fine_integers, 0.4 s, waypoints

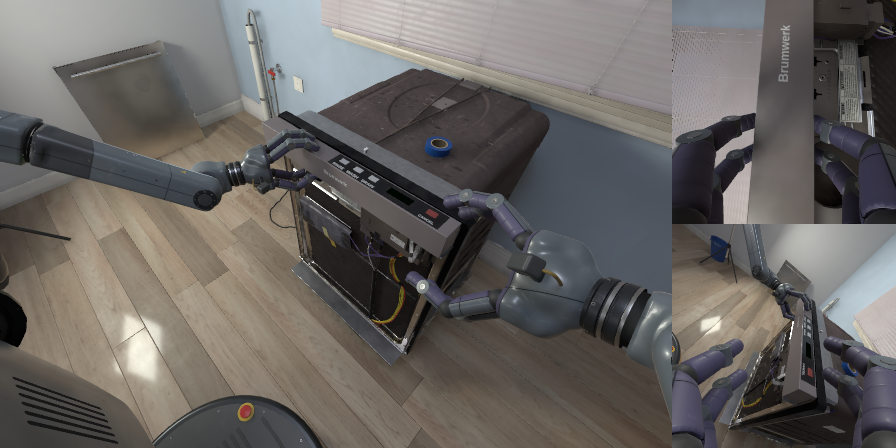R 555 -67 939, 11 90 -42, 79 17 58, 101, tips 22 -60 175, 22 60 176, -22 61 176, -22 -60 176. L 663 357 822, 90 -43 2, 0 -3 -100, 58, tips 22 39 174, 22 -39 175, -22 -40 175, -22 38 175. Camera 261 -152 1286, 46 48 -75, 72 -70 -1
55475,-6719,93861,-11281,-20728,-14009,10097,2200,-6017,17550,2211,6000,17571,-2211,6130,17554,-2211,-6019,17555,66335,35675,82190,-9803,15045,-15580,5839,2163,3888,17448,2211,-3872,17498,-2211,-3951,17539,-2211,3819,17519

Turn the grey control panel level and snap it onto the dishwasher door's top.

55331,-6699,93954,-11277,-20733,-14036,10105,2201,-6026,17528,2211,6033,17570,-2211,6165,17575,-2211,-6099,17525,66307,35729,82271,-9832,15020,-15594,6289,2159,4207,17482,2211,-4164,17537,-2211,-4234,17570,-2211,4100,17576
